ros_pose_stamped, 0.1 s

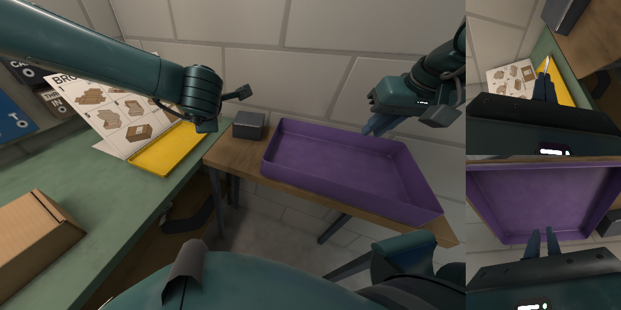R 338 -404 195, 31 -15 -94, 43 90 0, 14. L 517 -38 187, 82 -8 -57, -57 5 -82, 0. Base. Head -13 42. Camera 111 -18 395, 72 -16 -67, -22 -98 0
right_pose: {position: {x: 0.3385, y: -0.4038, z: 0.1946}, orientation: {x: 0.217, y: 0.960, z: -0.038, w: 0.170}}
right_gripper: {position: 0.0141}
left_pose: {position: {x: 0.5167, y: -0.0376, z: 0.1871}, orientation: {x: -0.596, y: 0.657, z: -0.344, w: 0.309}}
left_gripper: {position: 0.0000}
base: {forward: 0.0000, left: 0.0000, turn_left: 0.000}
head: {pan: -0.219, tilt: 0.740}

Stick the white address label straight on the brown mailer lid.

right_pose: {position: {x: 0.3384, y: -0.4039, z: 0.1945}, orientation: {x: 0.217, y: 0.960, z: -0.039, w: 0.170}}
left_pose: {position: {x: 0.5062, y: -0.0200, z: 0.1873}, orientation: {x: -0.601, y: 0.655, z: -0.337, w: 0.311}}
left_gripper: {position: 0.0001}
